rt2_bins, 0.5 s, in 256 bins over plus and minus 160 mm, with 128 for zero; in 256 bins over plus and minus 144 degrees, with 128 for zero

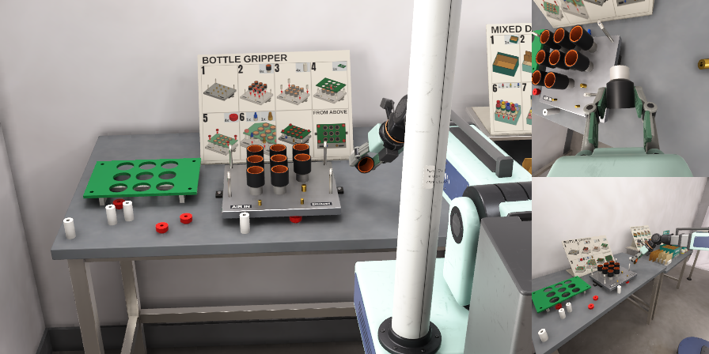R 694 117 119, 54 37 -75, 19 -93 -32, 42. Camera -847 385 923, 88 -2 -48, -4 -100 -3

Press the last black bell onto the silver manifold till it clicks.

0 130 154 146 143 142 109 169
